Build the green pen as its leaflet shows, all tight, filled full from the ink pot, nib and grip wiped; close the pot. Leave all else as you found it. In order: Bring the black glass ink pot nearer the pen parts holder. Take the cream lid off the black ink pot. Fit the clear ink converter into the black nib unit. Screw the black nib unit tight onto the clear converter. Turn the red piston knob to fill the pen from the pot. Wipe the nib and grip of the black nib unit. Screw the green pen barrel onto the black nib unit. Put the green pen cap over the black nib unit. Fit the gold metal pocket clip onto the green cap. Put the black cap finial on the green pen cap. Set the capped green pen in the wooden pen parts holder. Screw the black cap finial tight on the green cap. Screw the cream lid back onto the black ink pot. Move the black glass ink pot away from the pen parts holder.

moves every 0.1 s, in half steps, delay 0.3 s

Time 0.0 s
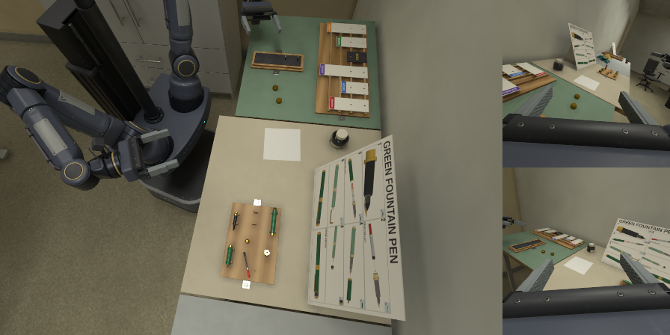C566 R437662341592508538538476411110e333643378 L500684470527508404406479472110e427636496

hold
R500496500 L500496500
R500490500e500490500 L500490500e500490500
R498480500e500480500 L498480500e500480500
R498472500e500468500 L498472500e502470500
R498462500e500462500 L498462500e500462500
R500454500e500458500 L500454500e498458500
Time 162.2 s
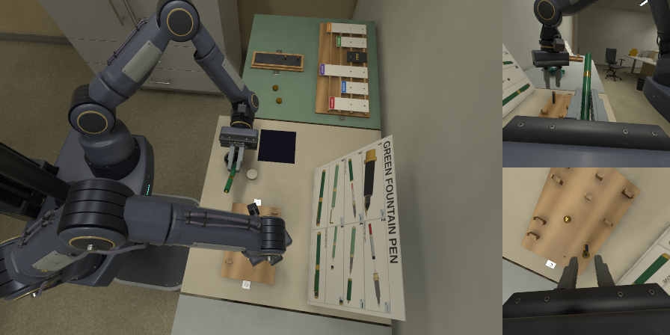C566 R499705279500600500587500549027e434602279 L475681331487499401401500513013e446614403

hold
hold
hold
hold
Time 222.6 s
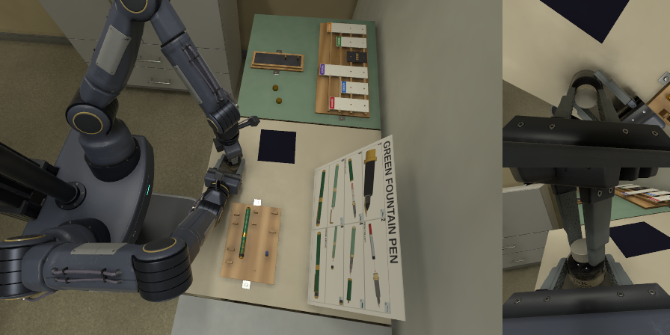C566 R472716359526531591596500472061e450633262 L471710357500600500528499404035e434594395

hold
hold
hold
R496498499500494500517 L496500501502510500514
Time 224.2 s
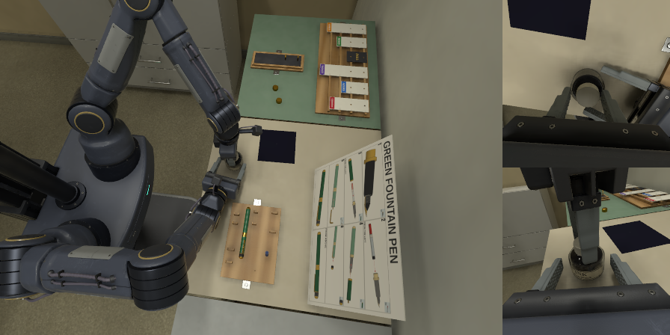C566 R470714352527531591596500471078e449630257 L471711357500600500506500400050e434595397

R472438416 L498498500500392500500
R475436424 L498498500500394500534
R477438431502500500500 L498498500498394500500
R482450444 L498498500498394500500
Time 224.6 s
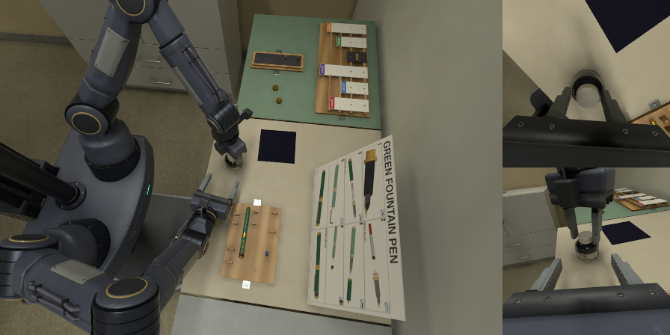C566 R464704333527531591596500472088e441618242 L471711357500600500575500434050e433592391

R486460456 L498500500500392500500
R490474473 L498500500500392500500
R494488490 L498498500500394500500
L498498500500396500500
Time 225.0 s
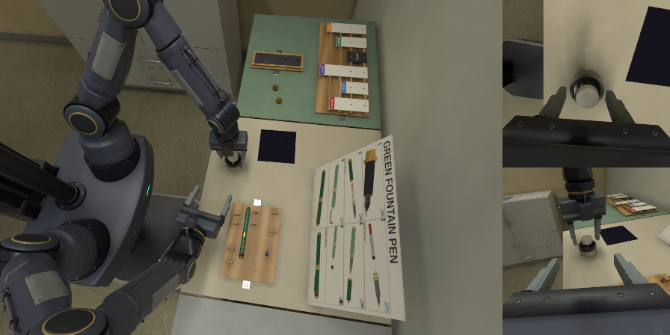C566 R460692319527531591596500472090e429605233 L471710357501600499600499504072e433589385

L498498500500396500500
L498500500498396500500
L498500501498392500500
L498498501500392500500
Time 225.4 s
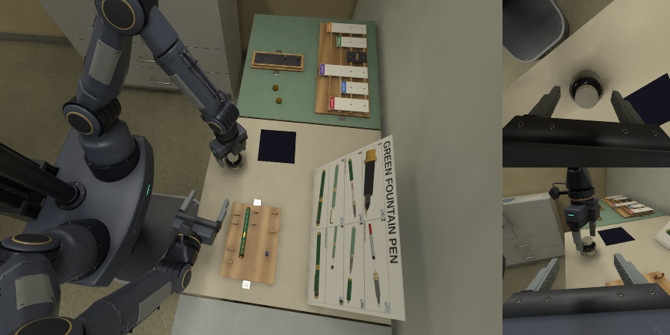C566 R459689315527531591596500472090e425601231 L471710357501600500567499574084e432587378

L498498500500394500500
L498498500500394500500
L498500500498394500500
L498498500498394500500
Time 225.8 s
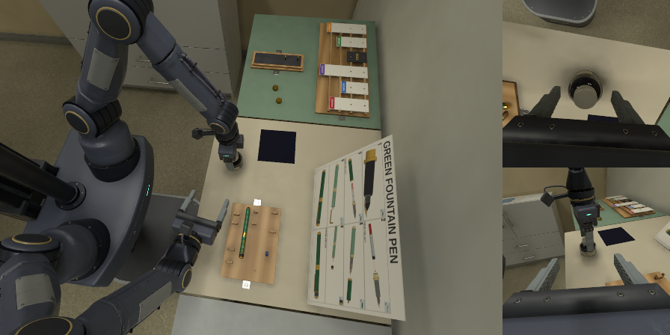C566 R459689315527531591596500472090e425601231 L471711357501600500497500600084e431585370

L498498500500394500500
L498498500500392500500
L498500500500394500500
L498500501498394500500
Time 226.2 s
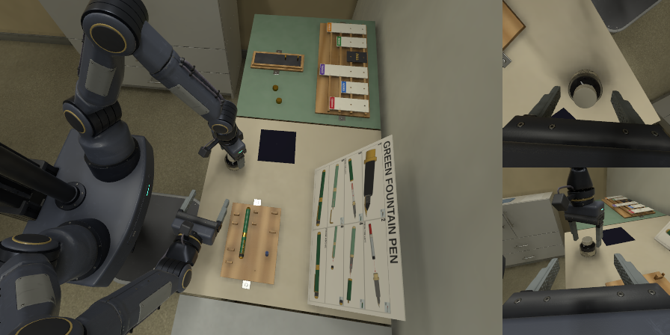C566 R459689315527531591596500472090e425601231 L471710357501600500421501562084e430584360

L500498502498394500500
R498498500 L498500500494418499500
L499504498487458495500
L499510498476488490500
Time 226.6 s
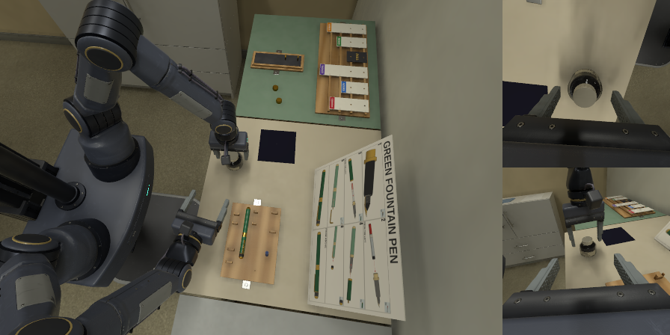C566 R459689315527531591596500472090e425601231 L471710357501600500401501489084e430585351

L500514498464500486500
L500514498459502484500
L500512498457502482500
L501510496457502482500e504536643
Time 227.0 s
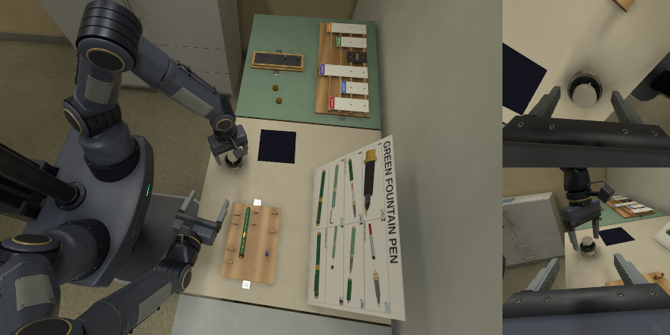C566 R459689315527531591596500472090e425601231 L471712356506599488408500461084e431585364

L501508496459502482500e499546627
L499508496459502482500e495558626
L500508498457500482500e491568625
L500508498457500482500e491574609
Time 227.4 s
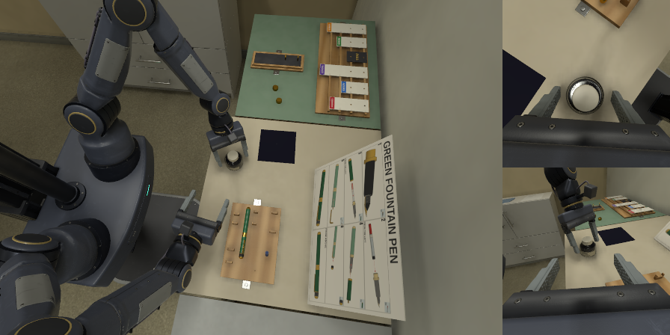C566 R459689315527531591596500472090e425601231 L472715356516591462408500461084e432589387

L500506498461500483500
L500504498467500484500
L500502498474500488500
L499502498483500492500
